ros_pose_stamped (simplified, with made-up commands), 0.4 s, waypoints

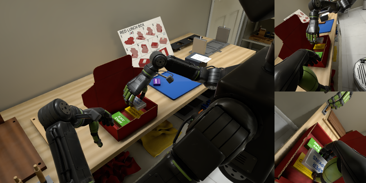R 500 39 892, 24 0 -97, 4 100 0, 46, tips 15 16 124, 21 77 126, 4 77 125, -12 77 122, -27 74 109. L 379 292 960, -18 -21 -96, -51 85 -8, 75, tips 15 -1 124, 21 -92 125, 4 -91 125, -12 -92 122, -27 -93 108. Base. Camera -67 532 1482, 61 -54 -58, -68 -74 -3
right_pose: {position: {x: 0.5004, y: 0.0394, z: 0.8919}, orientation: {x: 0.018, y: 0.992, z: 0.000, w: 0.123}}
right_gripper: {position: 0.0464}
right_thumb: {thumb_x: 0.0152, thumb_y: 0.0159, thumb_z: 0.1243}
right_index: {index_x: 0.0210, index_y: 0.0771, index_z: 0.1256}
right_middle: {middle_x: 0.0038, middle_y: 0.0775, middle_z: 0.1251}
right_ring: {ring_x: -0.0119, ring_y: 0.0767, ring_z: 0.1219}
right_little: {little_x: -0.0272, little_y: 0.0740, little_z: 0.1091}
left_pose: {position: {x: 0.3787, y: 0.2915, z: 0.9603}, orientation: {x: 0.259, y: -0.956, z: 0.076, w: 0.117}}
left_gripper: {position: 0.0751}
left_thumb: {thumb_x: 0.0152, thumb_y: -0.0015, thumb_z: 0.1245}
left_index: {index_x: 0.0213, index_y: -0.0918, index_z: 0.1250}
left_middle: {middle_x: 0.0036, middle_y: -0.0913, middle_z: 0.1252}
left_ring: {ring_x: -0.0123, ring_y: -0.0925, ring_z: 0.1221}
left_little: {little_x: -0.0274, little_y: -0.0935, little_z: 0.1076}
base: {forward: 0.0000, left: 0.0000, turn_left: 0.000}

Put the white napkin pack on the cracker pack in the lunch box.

right_pose: {position: {x: 0.5036, y: 0.0398, z: 0.8478}, orientation: {x: 0.017, y: 0.992, z: 0.002, w: 0.124}}
right_gripper: {position: 0.0313}
right_thumb: {thumb_x: 0.0161, thumb_y: 0.0340, thumb_z: 0.1212}
right_index: {index_x: 0.0207, index_y: 0.0664, index_z: 0.1235}
right_middle: {middle_x: 0.0039, middle_y: 0.0719, middle_z: 0.1239}
right_ring: {ring_x: -0.0116, ring_y: 0.0745, ring_z: 0.1216}
right_little: {little_x: -0.0272, little_y: 0.0738, little_z: 0.1091}
left_pose: {position: {x: 0.3786, y: 0.2910, z: 0.9605}, orientation: {x: 0.259, y: -0.956, z: 0.076, w: 0.116}}
left_gripper: {position: 0.0746}
left_thumb: {thumb_x: 0.0152, thumb_y: -0.0023, thumb_z: 0.1240}
left_middle: {middle_x: 0.0036, middle_y: -0.0914, middle_z: 0.1252}
left_ring: {ring_x: -0.0131, ring_y: -0.0924, ring_z: 0.1219}
left_little: {little_x: -0.0274, little_y: -0.0932, little_z: 0.1085}
base: {forward: 0.0000, left: 0.0002, turn_left: 0.000}
